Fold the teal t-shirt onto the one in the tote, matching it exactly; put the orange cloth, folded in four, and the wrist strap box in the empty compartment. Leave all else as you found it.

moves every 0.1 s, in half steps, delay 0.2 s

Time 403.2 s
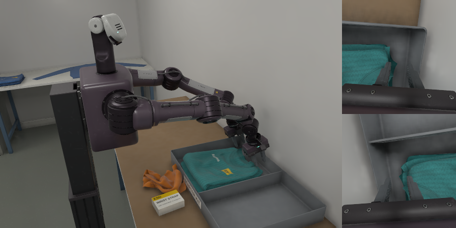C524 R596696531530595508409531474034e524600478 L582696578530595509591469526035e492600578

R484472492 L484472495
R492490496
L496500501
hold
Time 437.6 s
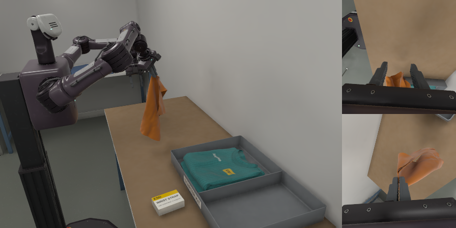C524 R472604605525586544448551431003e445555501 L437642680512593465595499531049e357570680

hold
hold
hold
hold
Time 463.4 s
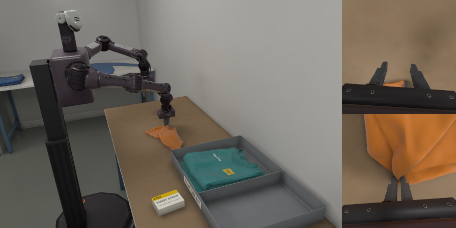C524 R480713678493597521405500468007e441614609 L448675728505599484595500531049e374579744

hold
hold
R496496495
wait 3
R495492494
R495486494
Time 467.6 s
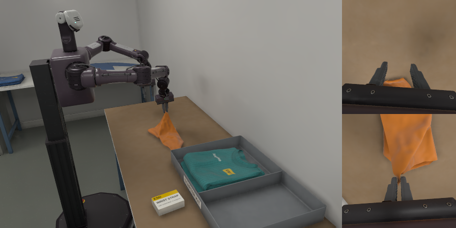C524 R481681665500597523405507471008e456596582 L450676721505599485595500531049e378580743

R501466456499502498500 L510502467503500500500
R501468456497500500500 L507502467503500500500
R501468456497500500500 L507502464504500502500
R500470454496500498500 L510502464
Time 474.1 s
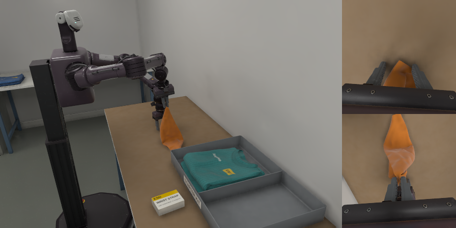C524 R483658627506598517405510471008e453577548 L473714669500600500584500555056e417605699

hold
L498500501
L498500501500500500492
hold
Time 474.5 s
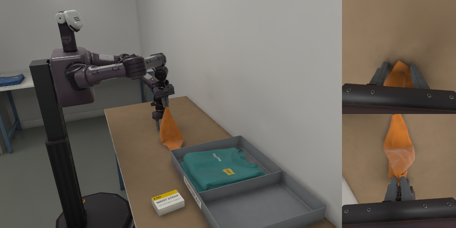C524 R483658627506598517405510471008e453577548 L473714669500600500584500555048e417605699

L496500501500500500492
hold
hold
hold
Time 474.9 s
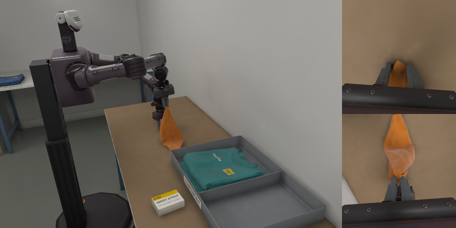C524 R483658627506598517405510471008e453577548 L473715669500600500584500555032e417605699

L497500500500500500490
L497500500500500500490
L496500501
hold
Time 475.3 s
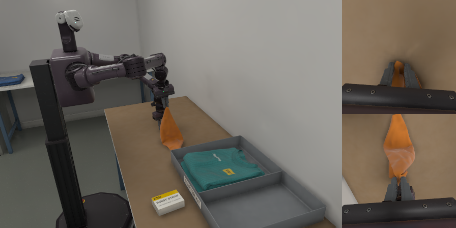C524 R483658627506598517405510471008e453577548 L473715669500600500584500555023e417605699

L496502501500500500490
L496502501500500500490
L494500499500500500503
hold
L496502501500500500495
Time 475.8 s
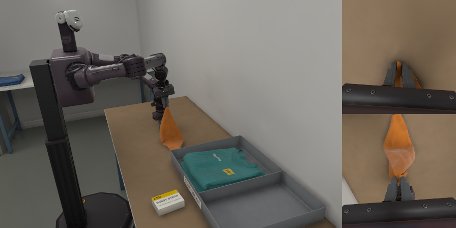C524 R483658627506598517405510471008e453577548 L473715669500600501584500555013e417605699

hold
hold
L498500501
hold
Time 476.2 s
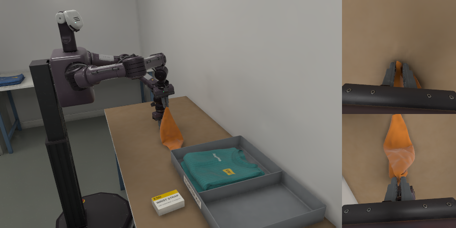C524 R483658627506598517405510471008e453577548 L473715669500600501584499555016e417605699

hold
L496502501
hold
L496500501
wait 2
L496502501
hold
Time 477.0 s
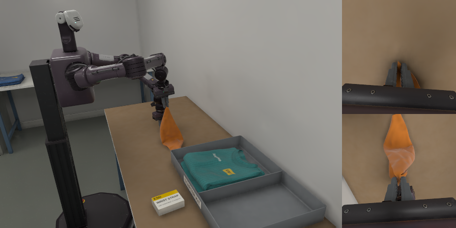C524 R483658627506598517405510471008e453577548 L473715669500600501584499555009e417605699

hold
L496500501
hold
L496502501
hold
hold
L496500501
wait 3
L496502501
hold
hold
L496500501
hold
hold
L496502501
hold
L496500501
hold
hold
L496502501
hold
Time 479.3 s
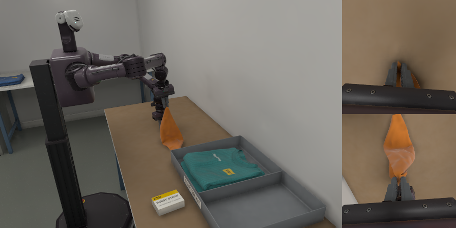C524 R483658627506598517405510471008e453577548 L473715669500600501584499555009e417605699

hold
hold
L496500501
hold
L496502501
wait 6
L496500501
hold
hold
L496502501
hold
hold
hold
hold
hold
L496500501
hold
hold
L496502501
hold
hold
hold
hold
L496492501
R497496502499498498500 L494480502
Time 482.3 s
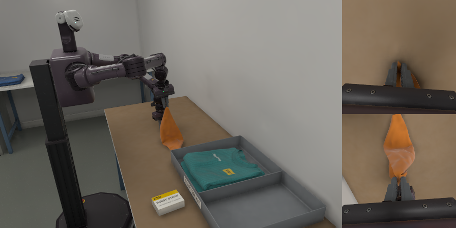C524 R483658627506598517405510471008e453577548 L473715669500600501584499555009e417605699

R497494502 L495468504498500501500
R496490501e499486508 L494458505
R494486499501502502500e497482502 L491450507
R494484499504506502500e496488495 L487444510500498500500
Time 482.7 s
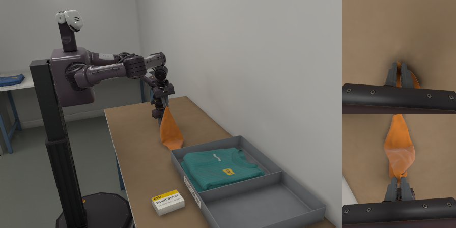C524 R483657627506598516405511470008e453576548 L472710670500600500584500555009e417603701

R492482499506508501500e495494491 L486442511500496500500
R490480497506508501500 L484442515500496500500
R489480496504508502500 L484442518500496500500
R489478496504508502500 L480444520498496501500
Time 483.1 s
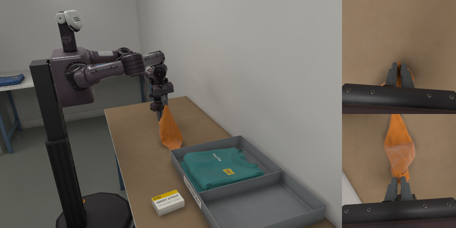C524 R482654627506598519404511475008e452573546 L470698672500600500583500556008e415596707

R486478495506506501500 L479446519498496501500
R485476494506506501500 L478446520500496500500
R485476494505508504500 L476444518500496500500e485466519
R485476494505508504500 L476444518500496500500e485456514
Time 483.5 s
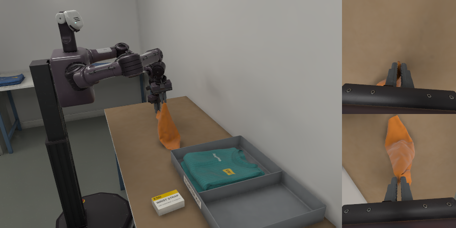C524 R480649626506597523403511480008e450573542 L467686676500600500581500559008e411589715

R485478494504508502500 L478446517500496500500e483452514
R487478493504508502500 L478446517500496500500e481462515
R485476494507508502500 L477444516500496500500e481464512
R484476495507510502500 L475446514500494503500e481456508
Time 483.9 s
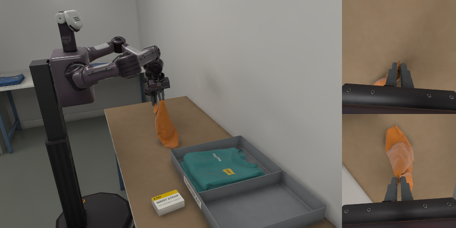C524 R478644625506596526401509487008e448572538 L462674680500600500579500561008e406579720

R482476494505510504500 L474446512500492503500e479460509
R482478494505510504500 L473446511500492500500e476460508
R482478494505510504500 L470446511500494500500e472454506
R481476495505510504500 L470446511500494500500e472460506
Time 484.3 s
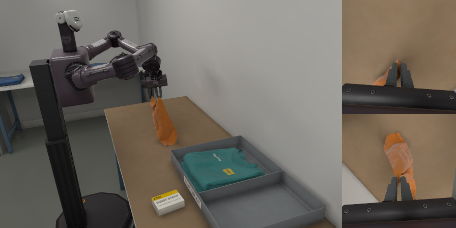C524 R475639623505595530400507495008e446572533 L457662683500600500576501565008e400570724

R479476493505510504500 L471446508500492500500e472460504
R479476493505512504500 L469446506500492500500e473460501
R479476493508512504500 L471446505500494500500e473464501
R478476492508510504500 L471446502500494500500e471460495
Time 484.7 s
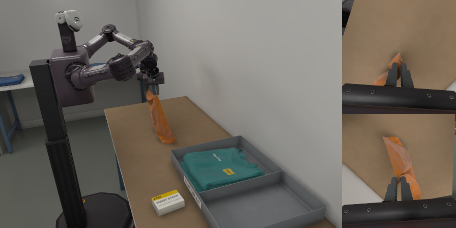C524 R471634622506594534400505503008e443572529 L451650685500600500572500569008e393560726

R478476492506510505500 L473446501501492502500e472464494
R478476492508510507500 L474444500500492503500e473464491
R477476493508512507500 L474444500498492501500e471460489
R477476493506512508500 L475446497500492500500e471466492
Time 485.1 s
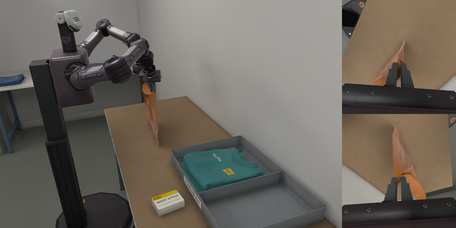C524 R467629620506592538401501512008e440573524 L445638685500600500568500573008e385552726

R478478492506510508500 L475452497500494500500e476470488
R481482495506508505500 L480460498500494500500e478472484
R485486497505506504500 L486468498e486480488
R489490496502504503500 L489478499500498500500e494490492
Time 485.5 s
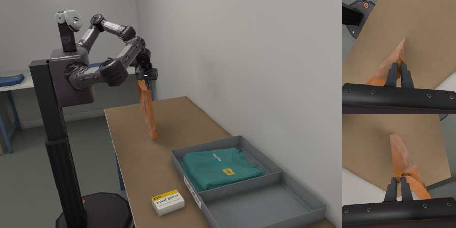C524 R462625618504590543402495520008e436574519 L440627685500600499564500577008e378544725

L494488499500498500500
hold
hold
hold
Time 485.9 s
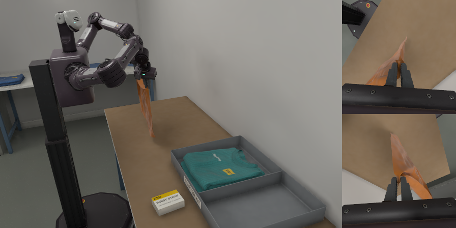C524 R461623617503589545403493522008e435574517 L439623684500600500563500578008e375541723

hold
hold
hold
hold
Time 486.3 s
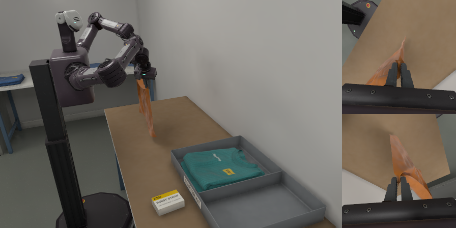C524 R461623617503589544403493522008e435574517 L439623684500600500563500578008e375541723

hold
hold
hold
hold
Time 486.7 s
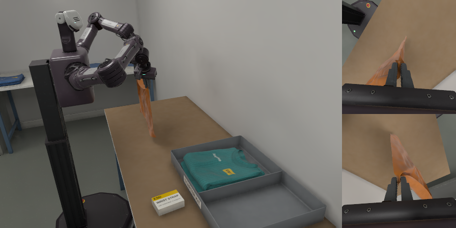C524 R461623617503589545403493522008e435574517 L439623684500600500563500578008e375541723

R496498501 L494500499
R490500497 L489506499
R484502495 L483514498500500497500
R479506493500502500500 L478522497502498496500
R477510493497502500500 L475528497501498494500
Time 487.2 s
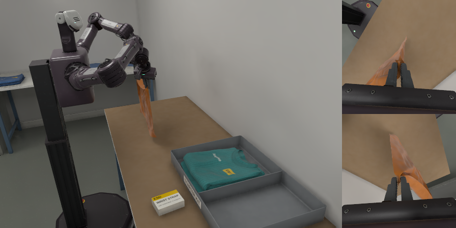C524 R460623617503590544403493522008e435574517 L438624684500600500563500578008e375541724

R477512493497502500500 L473536498502498493500
R479516493497502500500 L474540500502498493500
R485518494496504501500 L483540501501498492500
R489520496 L488538501502496493500e503512510
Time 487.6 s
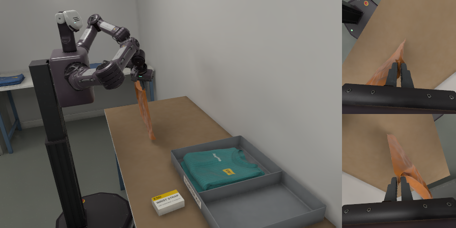C524 R456626616504590543403493523008e433576515 L433630683504600501562497579008e373544728

R494522499497502500500 L496536501502498493500e510508503
R503524500 L504534502e516510501
R515526503499502498500 L515532506500500497500
R526526508500502497500 L526530510
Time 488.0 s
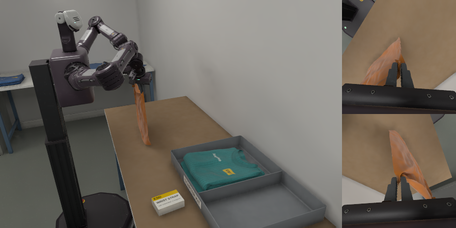C524 R454630615505591541404494526008e433577515 L431639683509600503560492580008e373547731

R534528511 L535530513
R541530514500500497500 L539528515500500497500
R544530517 L542526515
R542530515502502496500e518504519 L542526515
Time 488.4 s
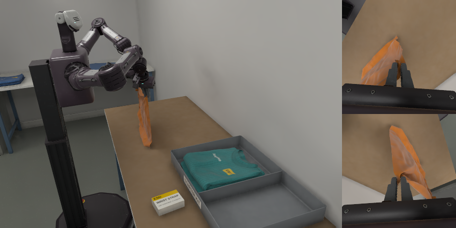C524 R460636616506591541404494527008e436578517 L437646685510599503560492580008e378550730

R540530512e516502518 L539526515502498499500e535528496
R537526512e518504519 L537526512e531532501
R535526513500502497500e519506521 L535528513500500497500e528522494
R535526513502502496500e516508521 L535528513
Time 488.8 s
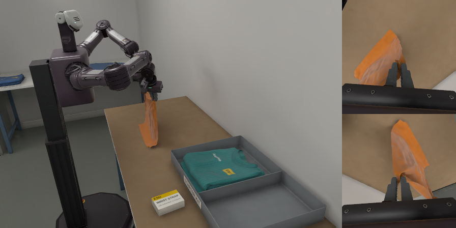C524 R470644620508591542404496527008e439579521 L447653689511599504559490580008e385555729

R534526511502502496500 L535526513502500496500
R534526511 L535524513e528530496
R535526513500502497500 L534526511500500497500e527538499
R535526513501502494500 L534528514
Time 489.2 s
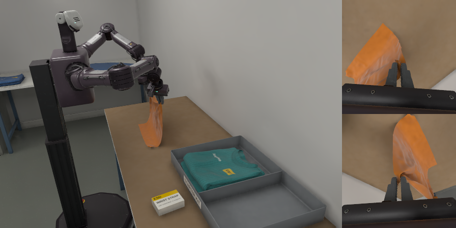C524 R478650622510590542404498528008e443581525 L456659691513599504559489580008e391559727

R535526513 L534526514500500497500
R535524513 L534524511
R534524511502502496500 L537524512500500497500
R534524511 L537524512
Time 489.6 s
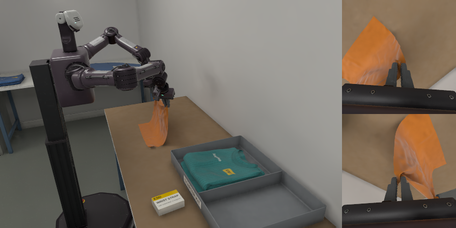C524 R487656625512590542404500529008e446583529 L464665694514599505559488580008e396565726

R537522512 L535524513500500497500
R537522515500500497500 L535524513
R537522515501502494500 L537522515502500496500
R537522512501502494500e513506530 L538522513e526534482
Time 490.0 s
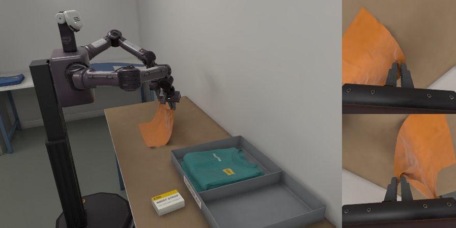C524 R495662628514589543404501529008e449585534 L473671697515599505559487580008e401570723

R537520512502502496500e515506532 L538520513e525540483
R538520513502502496500e513510533 L535522513500500497500e524530479
R538522513502502496500 L538522513502500496500
R538520513501502494500 L538518513502500496500
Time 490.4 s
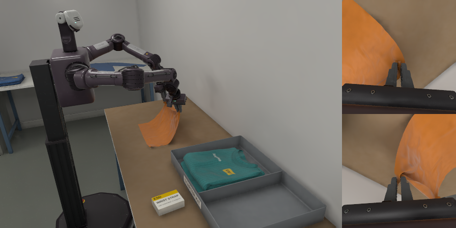C524 R504667631517588544405503530008e452587540 L482676700516598505559486580008e406576720

R533516510 L531516511500500497500
R526512510500502497500 L527514509e516538482
R519508508502502496500 L519510508500500497500
R512506506 L511506507
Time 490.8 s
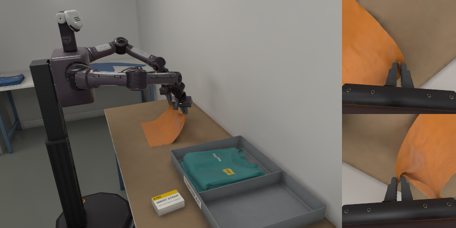C524 R513672634520588544405506531008e454590546 L490681703518598506559484579008e410581715

R504502502 L505500504
hold
R497498500
hold
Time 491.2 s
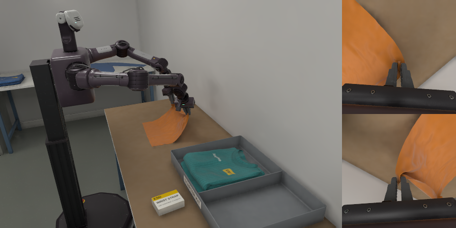C524 R517674635522587544406507532008e455591548 L494683704519598506559484579008e412585713

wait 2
L496500501
hold
L496498501
hold
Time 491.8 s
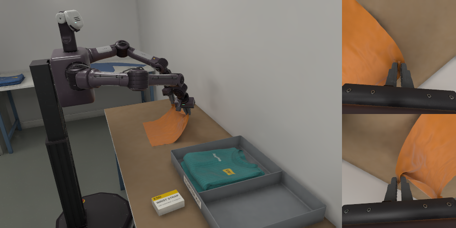C524 R517674635522587544406507532008e455591549 L494683704519598506559483579008e412585713

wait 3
R494504499 L493504501
R490510497500502500500 L490510500500500503500
R486518495 L489516499
R482522494501502502500 L486520498498498504500
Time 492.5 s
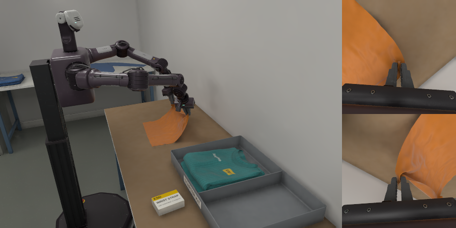C524 R516675635522587544406507532008e455591548 L493684704519598506559484579008e412585713

R475526491500502503500 L482522499498498507500
R471524492500504503500 L478522497498500507500
R470518491 L476514496499500506500
R464514490501502502500 L474508495500498503500
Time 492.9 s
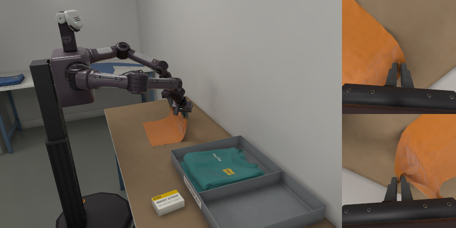C524 R512680634521587544406506534008e454594546 L491689704515599505559487580008e412588712

R460508488501502502500e496502485 L471504495498496501500
R459506489500502500500e494500482 L468504495498496501500
R459504489500504500500e494502482 L468502492e495498509
R456504489 L468502492500498503500
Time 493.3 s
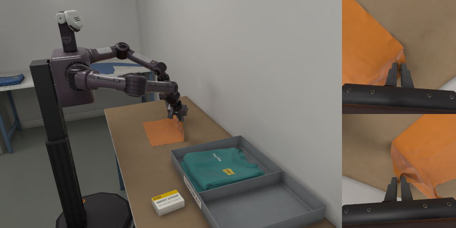C524 R505683631521587544407504536008e453595542 L485691703512599504557489581008e411588715

R457504488501502502500 L467502490500496503500
R456508486501502502500 L464506490498496501500
R459506489501502502500 L468502492498496501500
R459510489500504503500 L469504493
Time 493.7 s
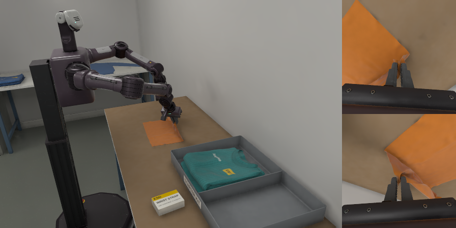C524 R496685629522587544408504538008e450595536 L479692701511599504556490582008e408587719

R461512489 L469508493498498504500
R461512489501502502500 L469510493
R463516488501502502500 L471510492498498501500
R461518489501502502500e494502489 L471512492498498501500
